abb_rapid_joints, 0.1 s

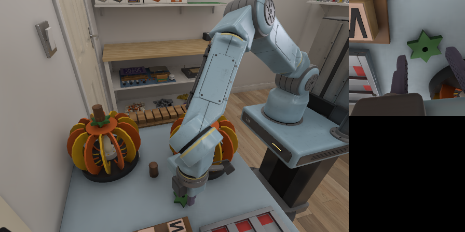R joints -12 52 27 83 -44 59 16, 592 276 885, 1 0 -100, 26 -97 0, 52. Torso joints 522. Camera 705 519 1311, -24 -79 -56, -96 28 1
MoveAbsJ [-12.0,52.5,26.8,83.0,-43.7,59.4,16.5], vmax, fine, tool0;
g_MoveTo 51.9;
Set_torso [522.4];

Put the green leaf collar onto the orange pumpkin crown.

MoveAbsJ [-12.0,53.5,26.3,83.6,-43.7,57.6,17.3], vmax, fine, tool0;
